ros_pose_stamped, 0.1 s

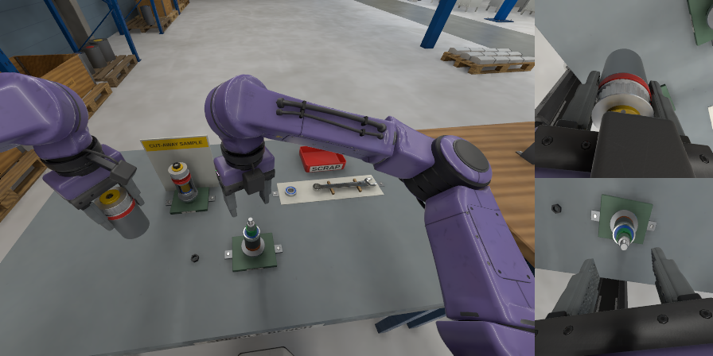R 409 -3 232, 0 0 -100, 35 -94 0, 62. L 407 242 247, 0 0 -100, 79 -61 0, 55. Base. Head -7 46. Camera 131 -9 589, 69 -8 -72, -12 -99 0
right_pose: {position: {x: 0.4090, y: -0.0031, z: 0.2321}, orientation: {x: -0.984, y: -0.180, z: -0.001, w: 0.000}}
right_gripper: {position: 0.0621}
left_pose: {position: {x: 0.4073, y: 0.2424, z: 0.2467}, orientation: {x: -0.897, y: -0.441, z: 0.001, w: 0.000}}
left_gripper: {position: 0.0552}
base: {forward: 0.0000, left: 0.0000, turn_left: 0.000}
head: {pan: -0.120, tilt: 0.801}

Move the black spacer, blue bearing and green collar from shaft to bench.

right_pose: {position: {x: 0.4080, y: -0.0038, z: 0.2040}, orientation: {x: -0.984, y: -0.180, z: -0.001, w: 0.000}}
left_pose: {position: {x: 0.4068, y: 0.2420, z: 0.2491}, orientation: {x: -0.898, y: -0.441, z: 0.000, w: 0.000}}
left_gripper: {position: 0.0451}
